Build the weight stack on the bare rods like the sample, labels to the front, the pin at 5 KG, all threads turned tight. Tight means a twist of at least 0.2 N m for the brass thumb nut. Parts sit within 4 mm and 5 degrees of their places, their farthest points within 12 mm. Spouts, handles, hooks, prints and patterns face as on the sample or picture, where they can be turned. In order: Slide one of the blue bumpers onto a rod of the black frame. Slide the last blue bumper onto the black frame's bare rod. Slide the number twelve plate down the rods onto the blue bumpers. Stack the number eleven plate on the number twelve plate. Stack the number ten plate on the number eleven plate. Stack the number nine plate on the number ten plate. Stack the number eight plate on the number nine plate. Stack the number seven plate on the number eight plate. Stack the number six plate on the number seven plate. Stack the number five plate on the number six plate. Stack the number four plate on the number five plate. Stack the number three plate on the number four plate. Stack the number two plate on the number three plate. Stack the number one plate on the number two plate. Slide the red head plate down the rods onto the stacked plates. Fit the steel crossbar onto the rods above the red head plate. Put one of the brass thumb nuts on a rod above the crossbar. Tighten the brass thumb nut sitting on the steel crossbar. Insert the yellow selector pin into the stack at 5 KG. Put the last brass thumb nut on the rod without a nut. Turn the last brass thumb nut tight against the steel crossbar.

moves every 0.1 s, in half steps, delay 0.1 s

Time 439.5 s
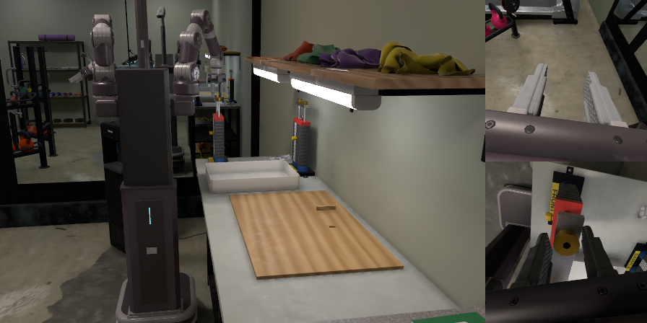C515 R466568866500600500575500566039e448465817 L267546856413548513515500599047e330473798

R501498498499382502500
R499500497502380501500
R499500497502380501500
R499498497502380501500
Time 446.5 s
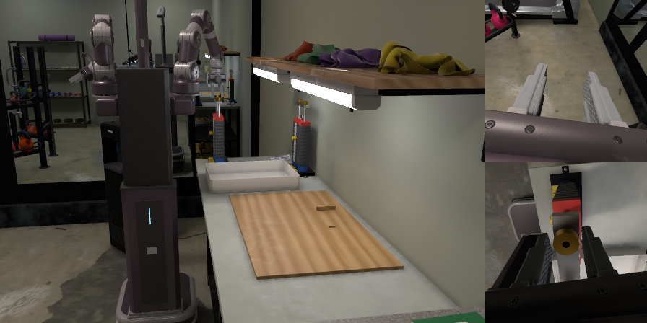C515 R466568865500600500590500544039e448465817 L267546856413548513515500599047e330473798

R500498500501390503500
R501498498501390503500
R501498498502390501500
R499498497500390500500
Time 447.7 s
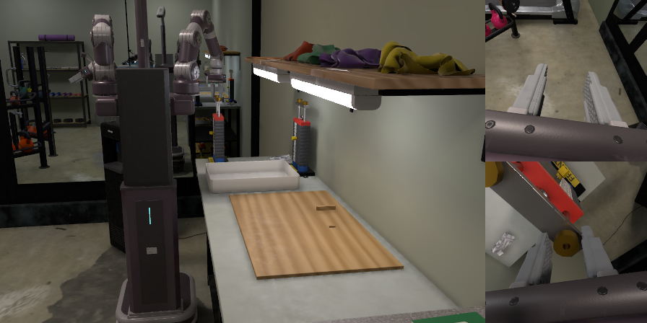C515 R466569866500600500403500523039e448465817 L267546856413548513515500599047e330473798

R499498497500390500500
R499498497499390502500
R501498498499390502500
R501498498502390501500
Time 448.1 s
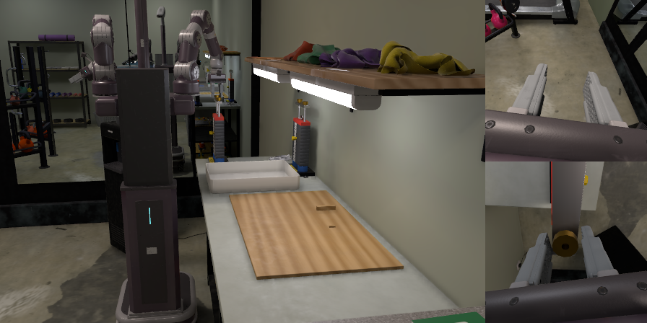C515 R466568866500600499416499445039e448466817 L267546856413548513515500599047e330473798

R499500497502390501500
R499498497502390501500
R499498497502388501500
R501498498502388501500
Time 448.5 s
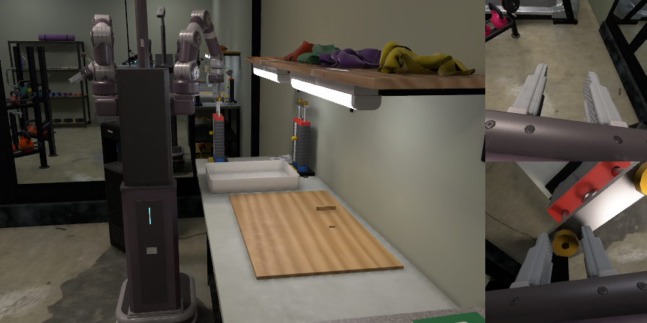C515 R466569866500600500483500401039e448466817 L267546856413548513515500599047e330473798

R501498498500390500500
R501498498500390500500
R499498497502390501500
R499498497501396503500
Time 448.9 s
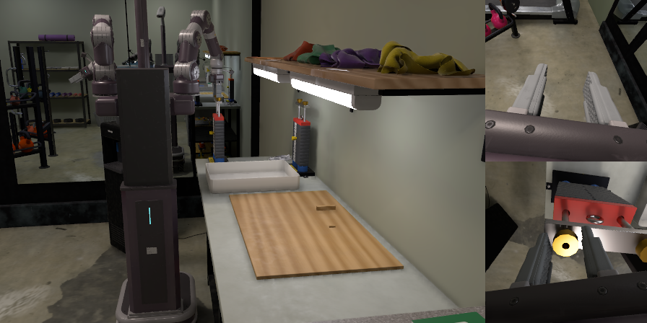C515 R466569866500600500560500420039e448466817 L267546856413548513515500599047e330473798

R500498496500434500500
R501498498500476500500
R499498497
hold
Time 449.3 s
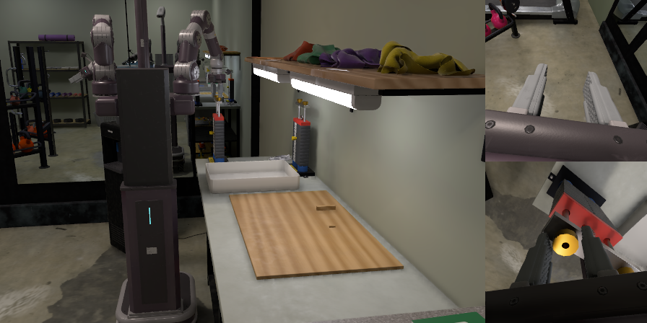C515 R466568866500600499581500441039e448466817 L267546856413548513515500599047e330473798

R499498497500508500487
R501498498500546500500
R501498498501586498500
R501498498501606498500
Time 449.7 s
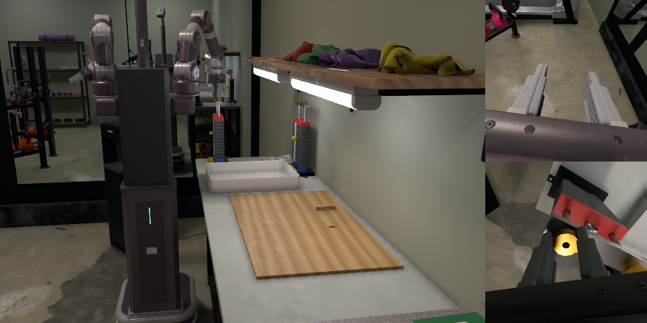C515 R466568866500600500558500418029e448466817 L267546856413548513515500599047e330473798

R500498496498610499500
R500498496498612499497
R500498496499612497500
R500498496499612497500
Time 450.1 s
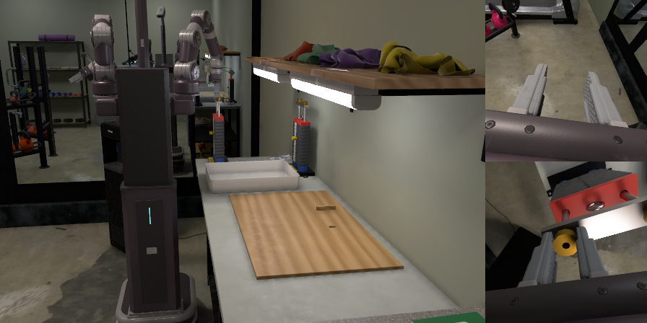C515 R466569866500600500480500402028e448466817 L267546856413548513515500599047e330473798

R500500496498612499500
R500500496500610500500
R500500496498610499500
R500498496498610499500
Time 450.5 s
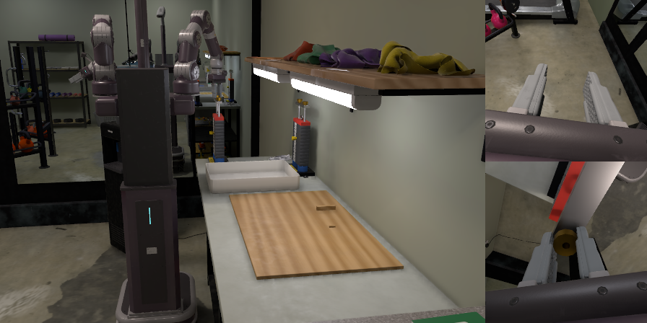C515 R466569866500600500421500439028e448466817 L267546856413548513515500599047e330473798

R500498496498610499500
R500500496500612500500
R500500496500612500500
R500500496498610499500
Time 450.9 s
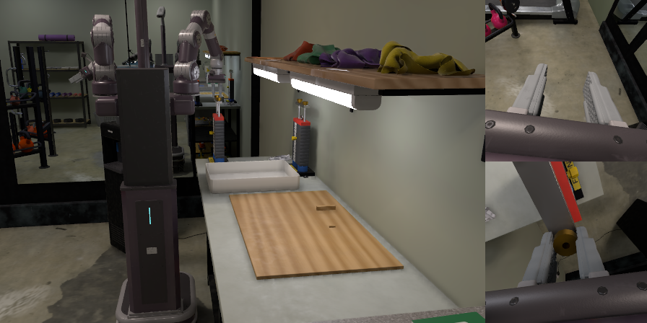C515 R466569866500600500404500526028e448466817 L267546856413548513515500599047e330473798

R500500496498610499500
R500500496498612499500
R500500496498612499500
R500500496498610499500
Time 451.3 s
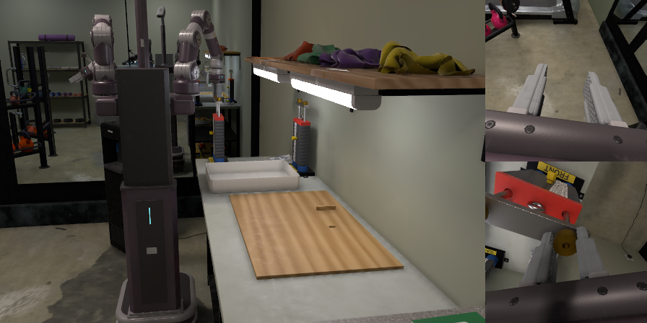C515 R466569866500600500454500589028e448466817 L267546856413548513515500599047e330473798

R500498496499610497500
R500498496499610497500
R500498496498610499500
R500498496500612500500
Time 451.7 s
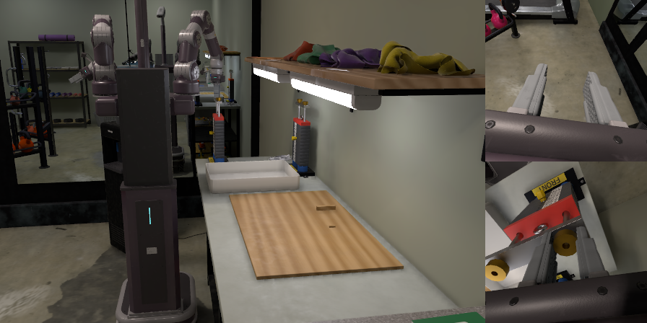C515 R466569866500600500532500595028e448466817 L267546856413548513515500599047e330473798

R500500496499612497500
R500500496499610497500
R500500496498610499500
R500498496500610500500
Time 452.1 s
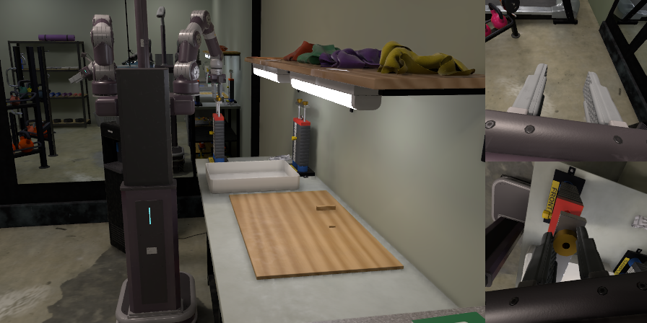C515 R466569866500600500591500541028e448466817 L267546856413548513515500599047e330473798

R500498496500604500500
R500498496500566500500
hold
hold
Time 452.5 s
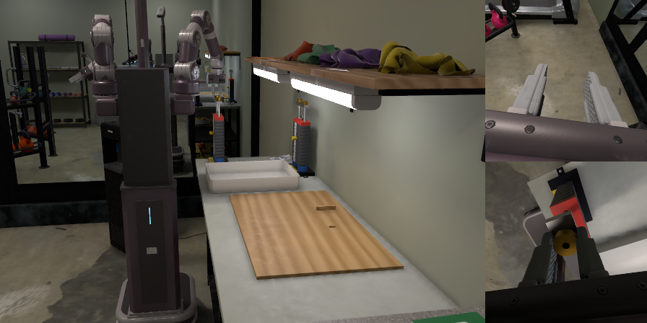C515 R466569866500600500600500492028e448466817 L267546856413548513515500599047e330473798

R500498496498500499500
hold
hold
R500498496502452501511
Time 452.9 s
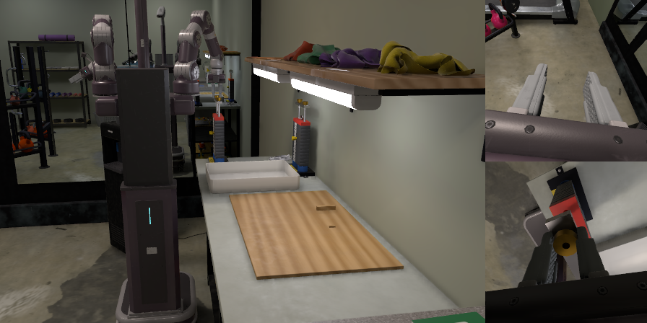C515 R466569866500600500600500492028e448466817 L267546856413548513515500599047e330473798

R500498496502408501500
R501498498502388501500
R500498500500388500500
R498500499500388500500
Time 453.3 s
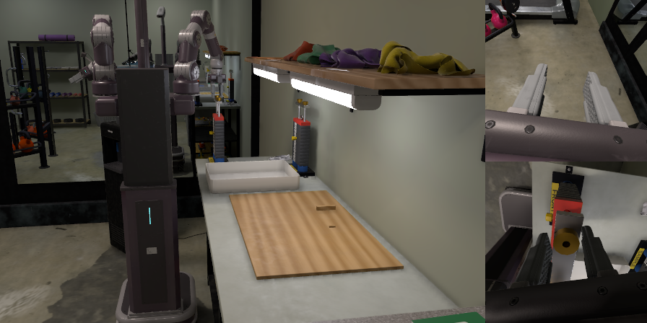C515 R466569865500600500579500561039e448466817 L267546856413548513515500599047e330473798

R498498499499390502500
R499498497501390503500
R501498498501390503500
R501498496502388501500
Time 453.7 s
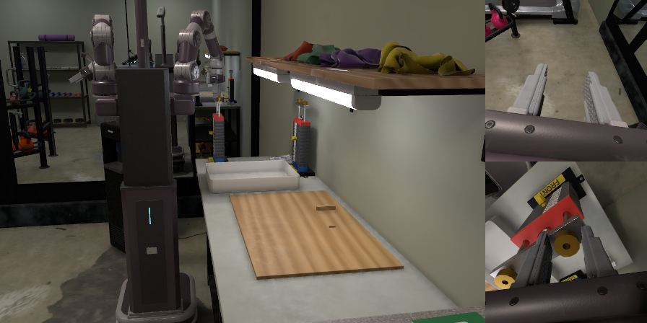C515 R466569866500600500510500600039e448466817 L267546856413548513515500599047e330473798

R500498496502388501500
R499498497500388500500
R499498497500390500500
R499498497499390502500
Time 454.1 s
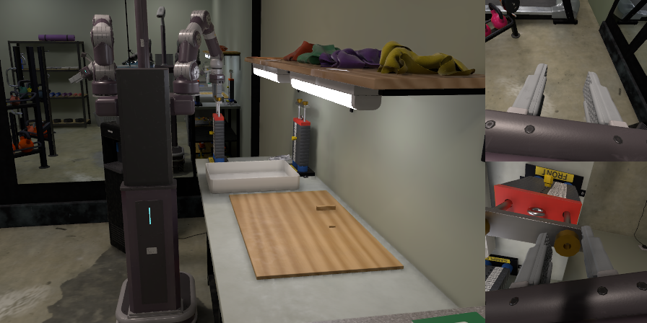C515 R466569866500600500434500575039e448466817 L267546856413548513515500599047e330473798

R501498498499388502500
R501500498502388501500
R499500497502390501500
R499498497502390501500
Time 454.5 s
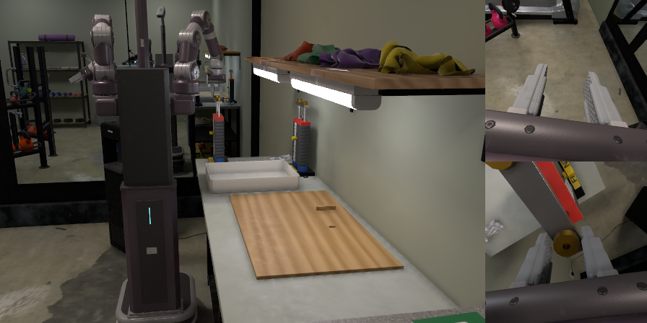C515 R466569866500600500400500502039e448466817 L267546856413548513515500599047e330473798

R499498497500388500500
R499498497500388500500
R499498497499390502500
R501498498501390503500
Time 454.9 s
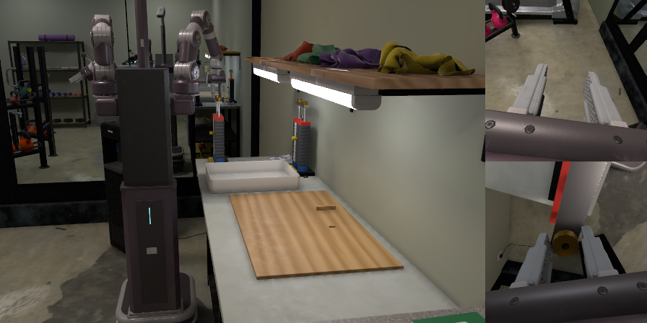C515 R466569866500600499430500429039e448466817 L267546856413548513515500599047e330473798

R501498496502396501500
R500498496500434500500
R499498497500476500500
hold
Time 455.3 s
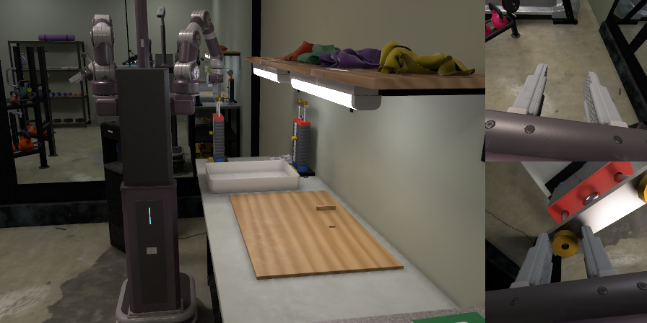C515 R466569866500600499473499404039e448466817 L267546856413548513515500599047e330473798

hold
R499498497500544500487
R499498497501588498500
R500500496499608497500
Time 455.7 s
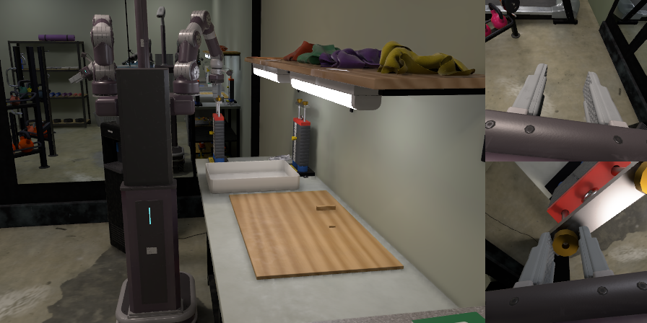C515 R466569866500600500453500412030e448466817 L267546856413548513515500599047e330473798

R500500496498608499490
R500500496500608500500
R500500496500610500500
R500500496498610499500
